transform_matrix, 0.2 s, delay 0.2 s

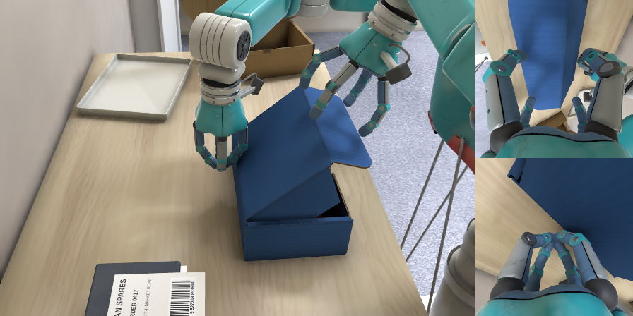R 577 -74 74, 1 -1 -100, 14 99 -1, 2, tips 0 -8 122, 7 0 122, 0 8 123, -7 0 124. L 414 -22 193, 43 -7 -90, 73 62 30, 102, tips 0 60 124, 57 0 123, 0 -56 123, -56 0 124. Base. Camera 698 552 573, -18 -77 -61, -97 23 0
right matrix: -0.991 0.136 0.014 0.577 0.136 0.991 -0.011 -0.074 -0.015 -0.009 -1.000 0.074; gripper: 0.002; thumb: 0.000 -0.008 0.122; index: 0.007 0.000 0.122; middle: 0.000 0.008 0.123; ring: -0.007 0.000 0.124
left matrix: -0.536 0.729 0.425 0.414 0.785 0.616 -0.067 -0.022 -0.311 0.298 -0.903 0.193; gripper: 0.102; thumb: 0.000 0.060 0.124; index: 0.057 0.000 0.123; middle: 0.000 -0.056 0.123; ring: -0.056 0.000 0.124
base: 0.000 0.000 0.000

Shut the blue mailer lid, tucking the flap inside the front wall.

right matrix: -0.991 0.136 0.015 0.577 0.136 0.991 -0.012 -0.074 -0.016 -0.009 -1.000 0.074; gripper: 0.000; thumb: 0.000 -0.005 0.120; index: 0.005 0.000 0.121; middle: 0.000 0.003 0.120; ring: 0.000 0.000 0.120
left matrix: -0.525 0.739 0.423 0.434 0.793 0.605 -0.073 -0.024 -0.310 0.297 -0.903 0.166; gripper: 0.100; thumb: 0.000 0.057 0.123; index: 0.056 0.000 0.123; ring: -0.057 0.000 0.123
